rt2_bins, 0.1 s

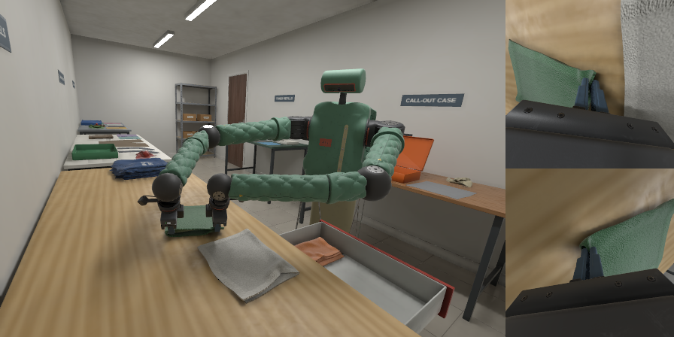R 915 -400 833, -31 -28 -91, -68 -61 42, 3. L 804 -278 831, -32 -28 -91, 67 61 -42, 7. Base. Camera 1466 208 1264, -86 -45 -24, -48 88 6

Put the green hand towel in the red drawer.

0 128 128 128 128 128 128 255 128 128 128 128 128 128 240 128 128 128
